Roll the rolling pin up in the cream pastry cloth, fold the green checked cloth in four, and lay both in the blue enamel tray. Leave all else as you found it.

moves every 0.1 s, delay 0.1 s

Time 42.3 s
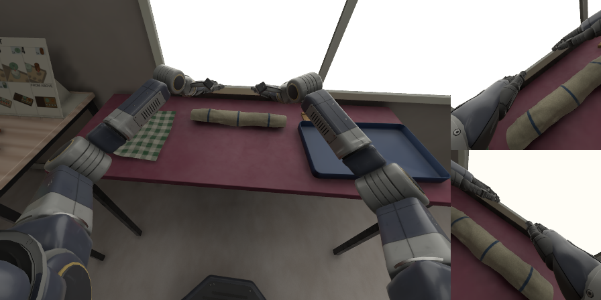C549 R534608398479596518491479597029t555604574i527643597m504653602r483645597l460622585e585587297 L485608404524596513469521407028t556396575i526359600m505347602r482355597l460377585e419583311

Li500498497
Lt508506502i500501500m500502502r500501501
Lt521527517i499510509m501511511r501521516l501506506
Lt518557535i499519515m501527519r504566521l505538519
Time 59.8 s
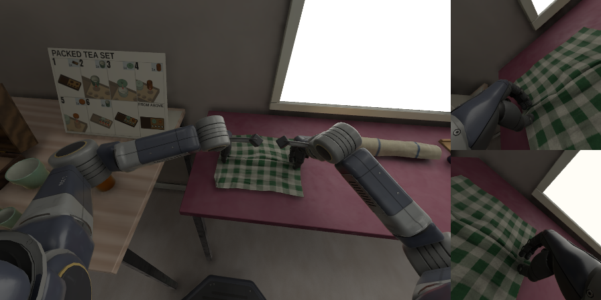C548 R558623346500600500512500599010t515530625i524554626m506557626r490540566l479539560e606604269 L499623352500600500491500400011t515469625i523443625m506443625r490460566l478461560e420584312

Rt500508499i500494499m500494500 Lt500493499i500505500m500505500
Rt500508499i499494498m500495500 Lt500493499i500505500m500505500
Rt500503499m500494499 Lt501493500i500506500m500505500
Rm500494499 Lt501497500i500506499m500506500
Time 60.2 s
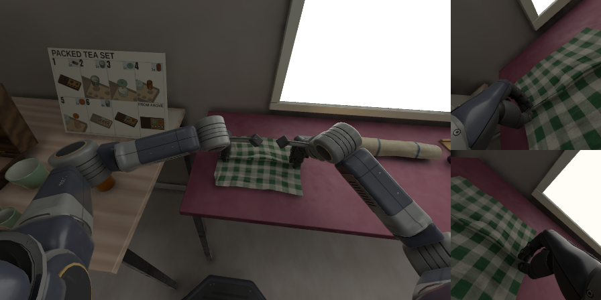C548 R558623346500600500512500599002t515533625i524549625m506551626r490540566l479539560e606604268 L499623352500600501491501400003t515466625i524447626m506448626r490460566l478461560e420584312

Rt501510497i499497499m500497498r500500499l500500499 Lt501496499i500504499m500502499
Rt502517495i498495498m499495497r500500497l500500497 Lt501488496i498507497m499506497r500500499l501500499
Rt502522493i497492497m499493496l501500497 Lt502481494i497509497m499508496r500500497l501500497
Rm499493496r500500497 Lt502477492i496511495m499510495
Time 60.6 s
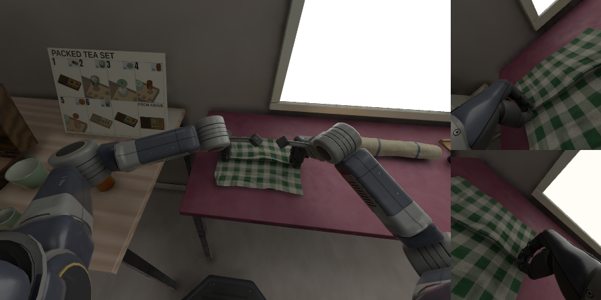C548 R558623346500600500512500599000t514534625i523548625m506550625r490540564l479539557e606604268 L499623352500600501491501400000t515465625i524449626m506450626r490460565l479461559e420584312

Rr500500497l501501498 Lr500500497
R500500500l501501498 L499501498r500500497l501500497
R500495499t503521493r500500497l500500498 L499495498
R500489499r500500497l500500498 L499489499r500500497
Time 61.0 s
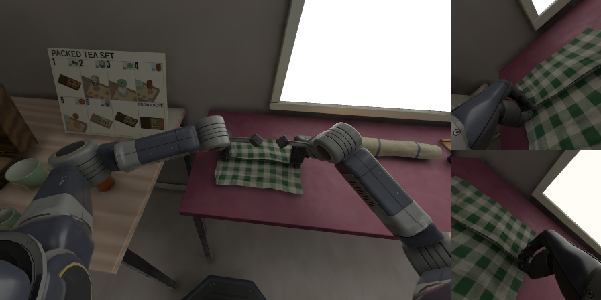C549 R558622345500600500512500599000t514535625i523549625m507550625r490540561l479540555e606603268 L499622351500600500491500400000t515464625i524449626m507449626r490460562l479461555e420584311

R500485499l500500498e503489507 L500485499r500500497l500500498
R499487499r500501497l500501498 L499487499l500500498
Rl500501498 Lr500499497l500499498
Ll500499498
